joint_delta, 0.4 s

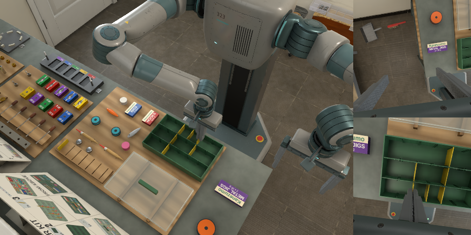R joints 97 6 -105 114 -89 75 -73, 435 68 63, 0 0 -100, 1 -100 0, 1. L joints 104 69 -83 113 -77 106 -134, 494 422 258, 0 0 -100, 0 -100 0, 128. Torso joints 653. Base. Camera 975 352 1053, -46 -34 -82, -57 82 -1

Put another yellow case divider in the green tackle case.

R489499491498486494502499 B500500500
